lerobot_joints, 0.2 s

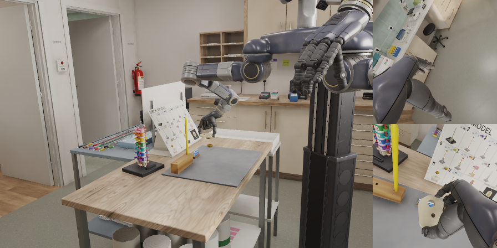R joints 57 85 120 99 -47 -85 -107, 123 -582 145, 22 15 -96, 53 -85 -1, 46, tips 15 5 124, 15 88 125, 6 45 63, -10 42 56, -22 41 51. L joints 90 93 -40 107 96 -101 19, 363 378 499, 0 0 -100, -100 0 0, 96, tips 15 12 123, 21 -106 124, 4 -106 125, -13 -107 122, -28 -104 102. Torso joints 737. Base. Camera 831 805 565, -38 -90 -23, -92 40 -4
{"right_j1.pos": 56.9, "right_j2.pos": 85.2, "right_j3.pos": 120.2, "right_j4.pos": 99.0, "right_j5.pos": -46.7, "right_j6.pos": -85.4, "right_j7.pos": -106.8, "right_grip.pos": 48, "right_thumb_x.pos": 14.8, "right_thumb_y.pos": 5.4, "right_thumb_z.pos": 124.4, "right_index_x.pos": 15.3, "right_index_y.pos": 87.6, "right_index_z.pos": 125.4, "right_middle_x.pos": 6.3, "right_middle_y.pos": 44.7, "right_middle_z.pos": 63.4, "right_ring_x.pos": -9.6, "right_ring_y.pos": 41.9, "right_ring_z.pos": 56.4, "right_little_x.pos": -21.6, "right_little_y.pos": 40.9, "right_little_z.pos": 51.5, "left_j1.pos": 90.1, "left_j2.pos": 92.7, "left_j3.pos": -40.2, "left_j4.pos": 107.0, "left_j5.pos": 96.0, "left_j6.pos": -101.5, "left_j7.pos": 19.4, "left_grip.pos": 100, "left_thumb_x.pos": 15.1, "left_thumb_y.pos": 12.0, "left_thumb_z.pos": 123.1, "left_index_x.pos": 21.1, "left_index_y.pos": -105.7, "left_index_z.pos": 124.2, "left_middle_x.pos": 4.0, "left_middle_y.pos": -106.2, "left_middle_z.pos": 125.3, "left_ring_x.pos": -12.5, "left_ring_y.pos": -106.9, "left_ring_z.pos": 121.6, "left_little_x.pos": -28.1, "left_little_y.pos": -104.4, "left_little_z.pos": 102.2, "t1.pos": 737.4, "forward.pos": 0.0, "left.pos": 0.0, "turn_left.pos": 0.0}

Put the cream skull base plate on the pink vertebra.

{"right_j1.pos": 49.2, "right_j2.pos": 91.3, "right_j3.pos": 119.5, "right_j4.pos": 98.5, "right_j5.pos": -47.5, "right_j6.pos": -76.6, "right_j7.pos": -95.8, "right_grip.pos": 32, "right_thumb_x.pos": 15.1, "right_thumb_y.pos": 18.3, "right_thumb_z.pos": 124.3, "right_index_x.pos": 15.9, "right_index_y.pos": 74.9, "right_index_z.pos": 125.3, "right_middle_x.pos": 6.3, "right_middle_y.pos": 44.9, "right_middle_z.pos": 62.1, "right_ring_x.pos": -10.6, "right_ring_y.pos": 42.8, "right_ring_z.pos": 55.6, "right_little_x.pos": -21.5, "right_little_y.pos": 41.7, "right_little_z.pos": 50.8, "left_j1.pos": 90.0, "left_j2.pos": 92.9, "left_j3.pos": -40.0, "left_j4.pos": 106.7, "left_j5.pos": 96.1, "left_j6.pos": -101.6, "left_j7.pos": 19.4, "left_grip.pos": 100, "left_thumb_x.pos": 15.1, "left_thumb_y.pos": 12.0, "left_thumb_z.pos": 123.1, "left_index_x.pos": 21.1, "left_index_y.pos": -105.7, "left_index_z.pos": 124.2, "left_middle_x.pos": 4.0, "left_middle_y.pos": -106.2, "left_middle_z.pos": 125.3, "left_ring_x.pos": -12.5, "left_ring_y.pos": -106.9, "left_ring_z.pos": 121.6, "left_little_x.pos": -28.1, "left_little_y.pos": -104.4, "left_little_z.pos": 102.2, "t1.pos": 736.1, "forward.pos": 0.0, "left.pos": 0.0, "turn_left.pos": 0.0}
